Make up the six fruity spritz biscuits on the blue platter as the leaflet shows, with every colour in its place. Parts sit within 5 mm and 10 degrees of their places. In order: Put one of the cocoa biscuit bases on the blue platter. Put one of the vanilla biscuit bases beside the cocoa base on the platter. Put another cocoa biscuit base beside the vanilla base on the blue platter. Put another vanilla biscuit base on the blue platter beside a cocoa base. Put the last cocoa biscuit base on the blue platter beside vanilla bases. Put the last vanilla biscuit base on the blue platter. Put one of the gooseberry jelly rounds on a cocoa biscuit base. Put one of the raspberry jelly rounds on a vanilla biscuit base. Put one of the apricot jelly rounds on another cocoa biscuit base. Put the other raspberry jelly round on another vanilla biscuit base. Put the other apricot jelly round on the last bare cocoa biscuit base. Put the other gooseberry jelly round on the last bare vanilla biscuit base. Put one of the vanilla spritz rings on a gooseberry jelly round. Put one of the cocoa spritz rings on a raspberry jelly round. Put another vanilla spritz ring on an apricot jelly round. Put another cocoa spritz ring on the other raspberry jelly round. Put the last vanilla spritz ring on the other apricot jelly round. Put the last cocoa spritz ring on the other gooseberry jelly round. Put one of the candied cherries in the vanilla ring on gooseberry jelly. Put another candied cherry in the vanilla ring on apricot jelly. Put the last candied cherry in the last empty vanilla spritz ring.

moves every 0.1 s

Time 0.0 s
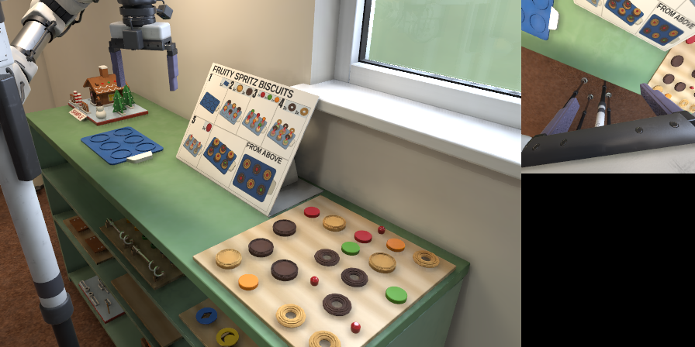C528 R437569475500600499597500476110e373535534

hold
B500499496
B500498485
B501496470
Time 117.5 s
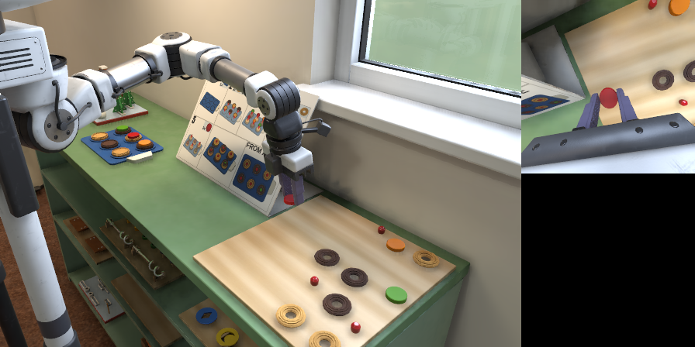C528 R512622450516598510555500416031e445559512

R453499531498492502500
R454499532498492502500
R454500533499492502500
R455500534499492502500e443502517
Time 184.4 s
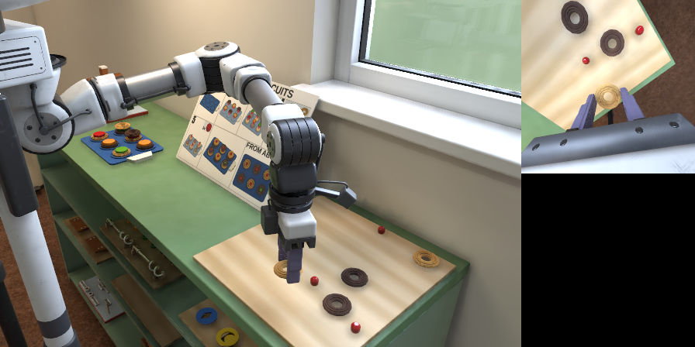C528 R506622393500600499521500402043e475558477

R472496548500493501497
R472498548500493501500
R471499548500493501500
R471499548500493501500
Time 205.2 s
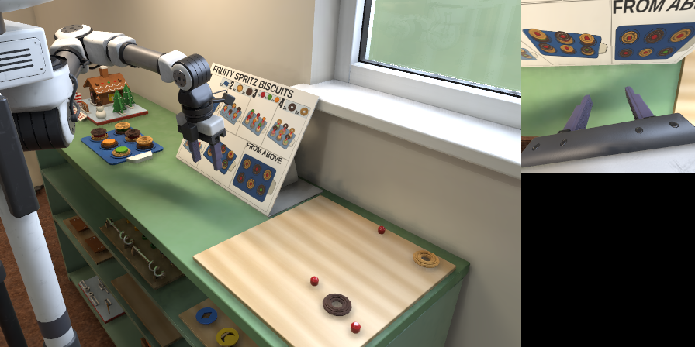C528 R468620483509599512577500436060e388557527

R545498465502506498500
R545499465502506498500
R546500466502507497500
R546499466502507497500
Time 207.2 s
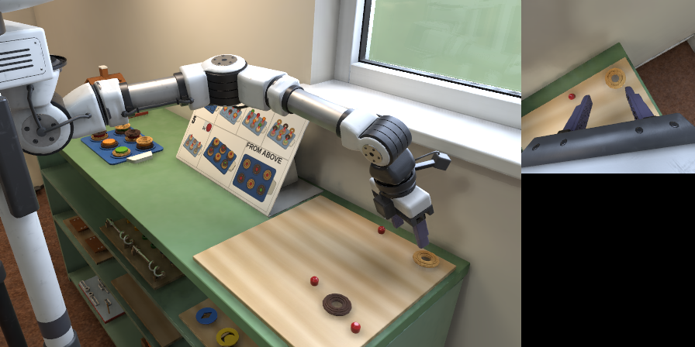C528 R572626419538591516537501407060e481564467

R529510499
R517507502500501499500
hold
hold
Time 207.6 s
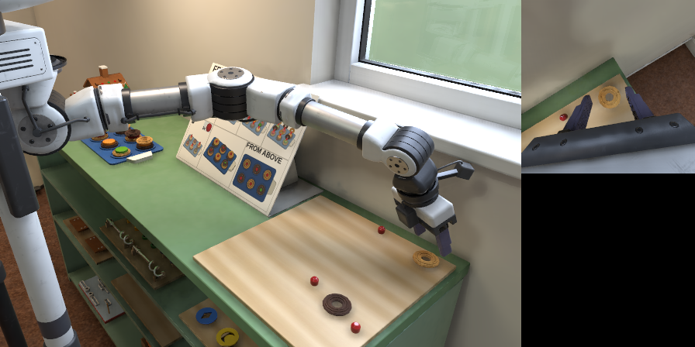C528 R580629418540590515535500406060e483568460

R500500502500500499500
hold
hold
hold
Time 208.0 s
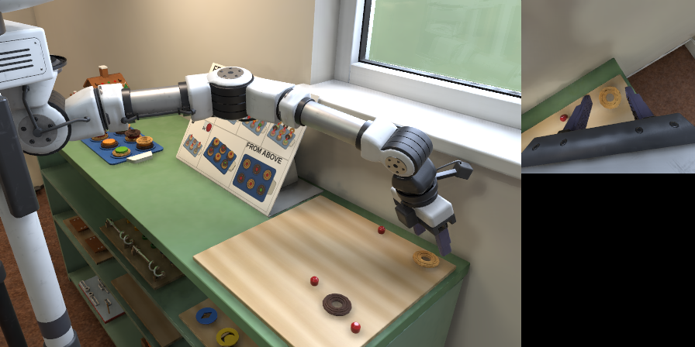C528 R580629418541590515535500406060e483568461

R500510501
R499521501
R499523501
R499517500
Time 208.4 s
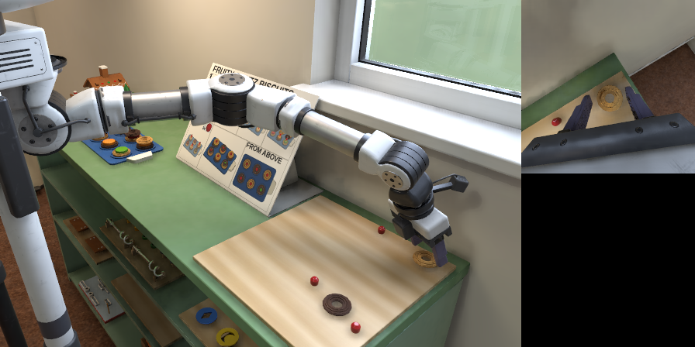C528 R580637419541590515535500406060e483571461

R500511500
R500507500
R500504500
hold
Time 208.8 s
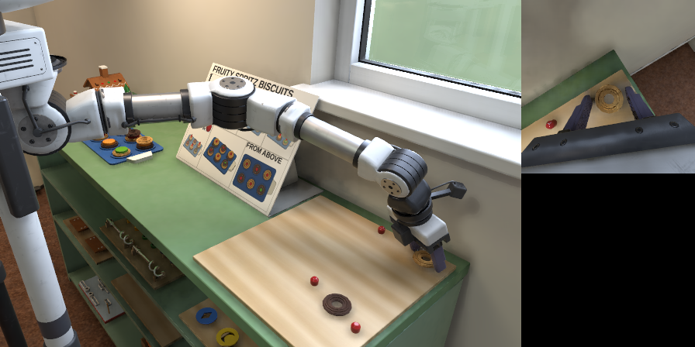C528 R580639419541590515535500406060e483573461

hold
hold
R500500500500500500497
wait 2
R500500500500500500497
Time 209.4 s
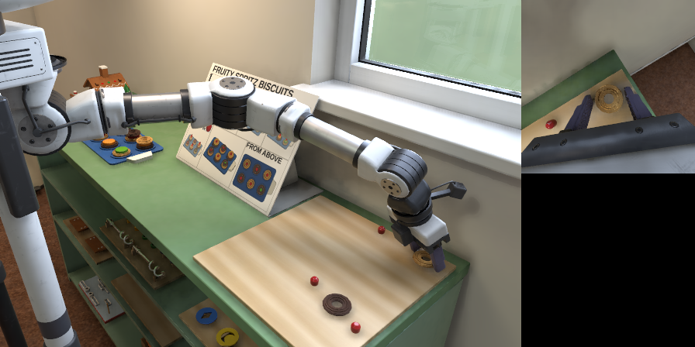C528 R580639419541590515535500406057e483573461

hold
R500500500500500500497
hold
R500500500500500500497
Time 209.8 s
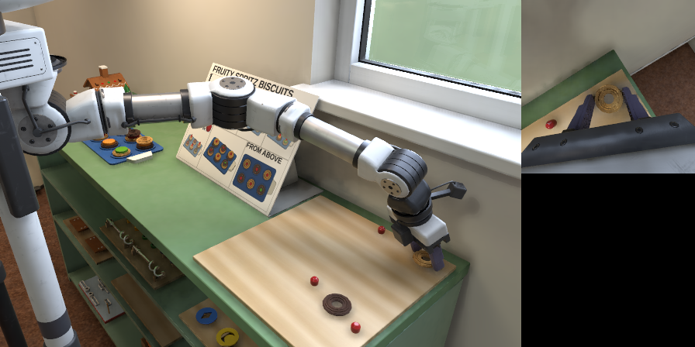C528 R580639419541590515535500406051e483573461

hold
R500500500500500500497
hold
hold
R499495500500500500497
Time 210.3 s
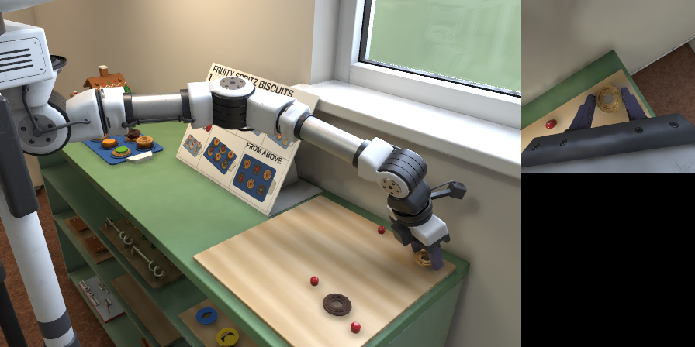C528 R580639419541590515535500406047e483573461

R498487499
R490478497500499501500
R477472495500498502497
R464471500499497503500
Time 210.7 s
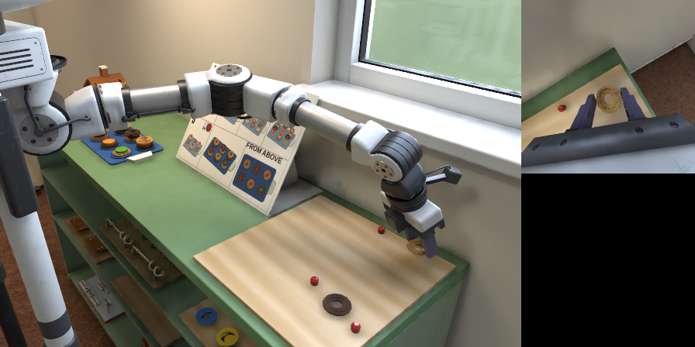C528 R573629417539591516537500407044e482567464

R455477509498495504500e486484534
R451484517497493505500
R450489521497493506497
R450491525497493506500
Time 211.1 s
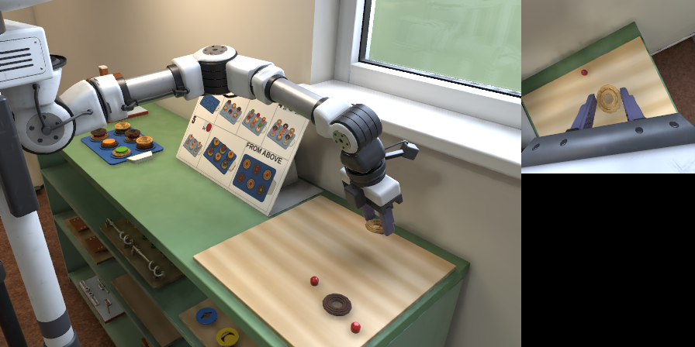C528 R552622425532594516545500411043e474561480

R450493526498493506500
R451494527498493505500
R451495528497492505500
R451497530497492505500
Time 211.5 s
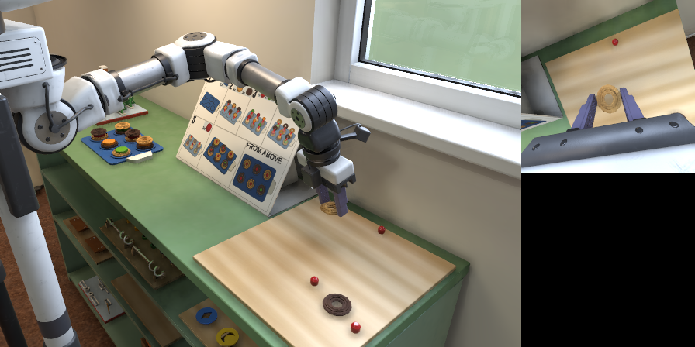C528 R531620437524596515555500416042e463557496

R452498530497493504500
R453498531498493504500
R453499531498493504500e460501531
R454499531497493504500
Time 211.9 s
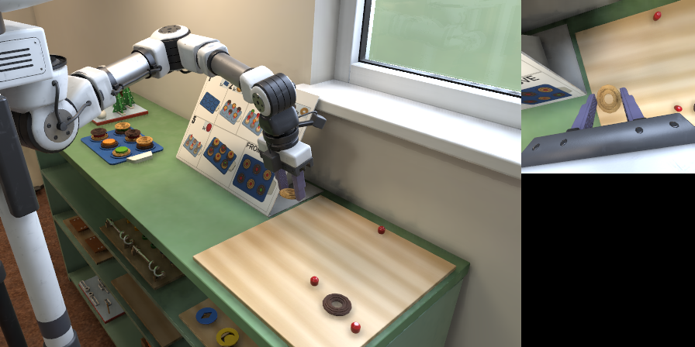C528 R511619450518597514563500422043e447555510

R454500533498493503500
R455500534498492503500
R455500533498492503500
R456501534498493502500
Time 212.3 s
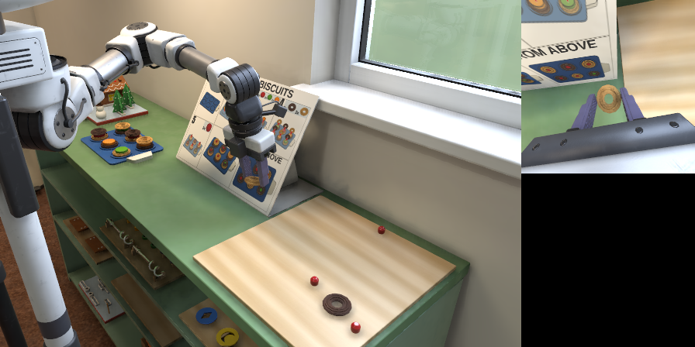C528 R492619464513598513571500430043e426555521

R456501535498493502500
R457501536499493502500
R457501535499493502500
R457501535499493501500e436506502
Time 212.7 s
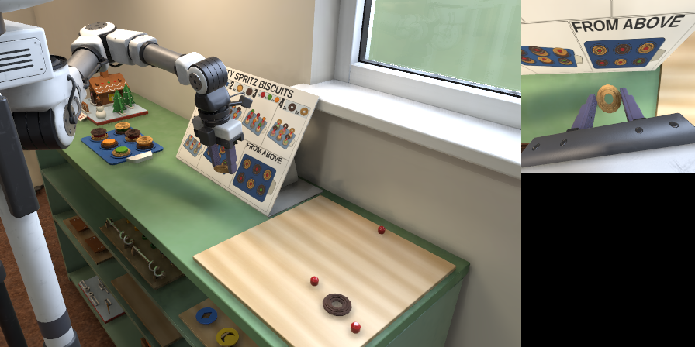C528 R474619480510599512578500437043e399556527

R458501536500493501500e434509499
R459502537500493501500
R459502537500493501500
R458501536501493500500
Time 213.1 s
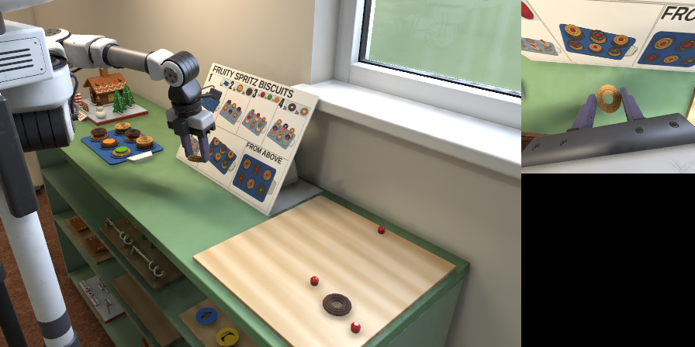C528 R456620496509599513584500446043e371559524

R458501536501493500500
R458502536501493500500
R458502537502493499500
R458501536503493499500
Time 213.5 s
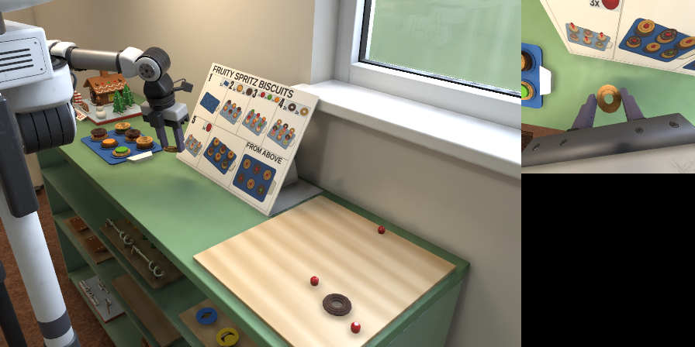C528 R438621512509598516589499455043e346562513

R458501536503493499500
R458501536504493499500e462509466
R458501537504493499500
R458500537505493499500
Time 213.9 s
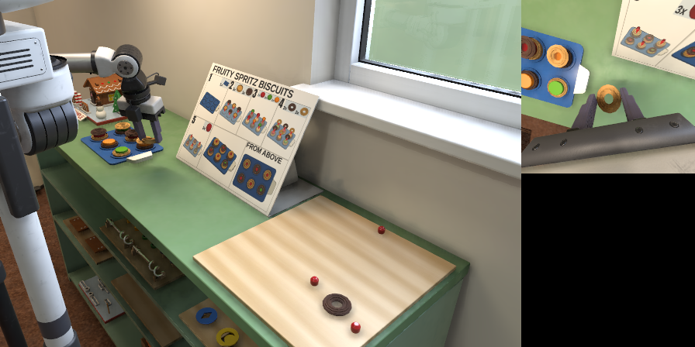C528 R420621528509597522593499464043e328566498

R457500536506493499500
R457500536507493499500
R458500536507493498500
R458501537507493498500e485511474
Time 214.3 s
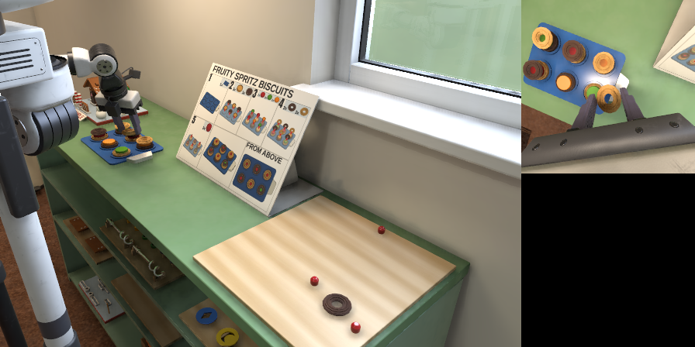C528 R402621543509594532596500474043e318568484

R457502537507493499500e487512477
R459503536507494499500e489512480
R462505534507495499500
R469508527505496499500
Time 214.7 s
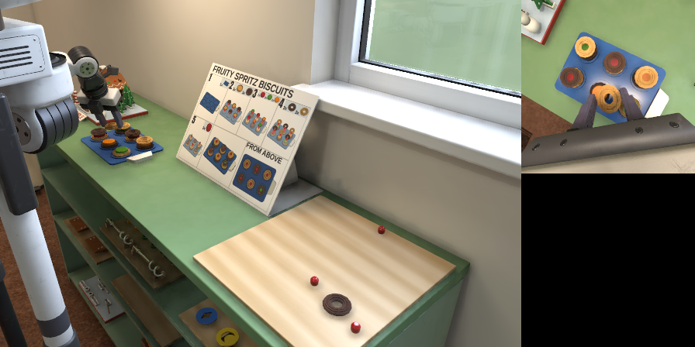C528 R385623559508591541598500482043e313573476

R479509518503497500500
R489506510
hold
hold
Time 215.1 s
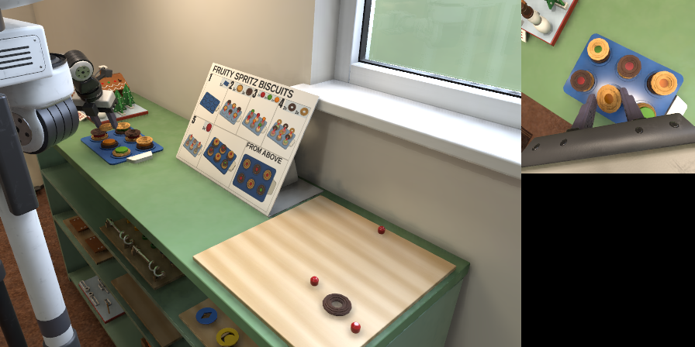C528 R381625562507590543599500484043e313575474

hold
hold
R500510499
R500519498
R500520499
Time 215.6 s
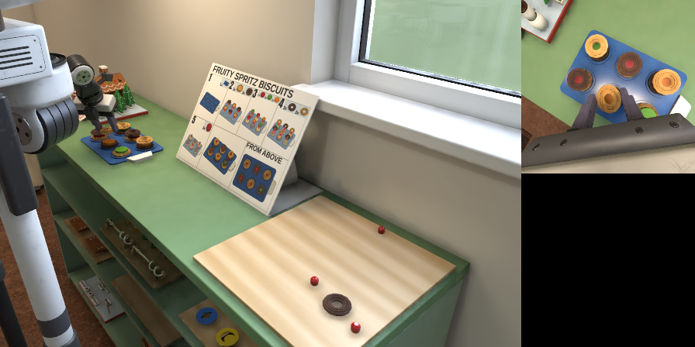C528 R381629562507590543599500484043e313577474

R500516499
R500511499
R500507500
R500503500
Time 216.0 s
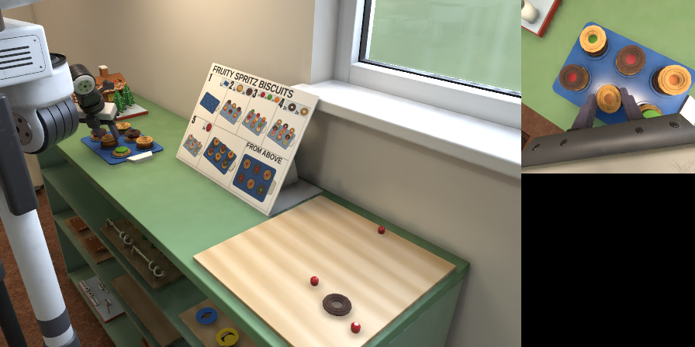C528 R381634562507590543599500484043e313579474

hold
hold
hold
R500500500500500499517
hold
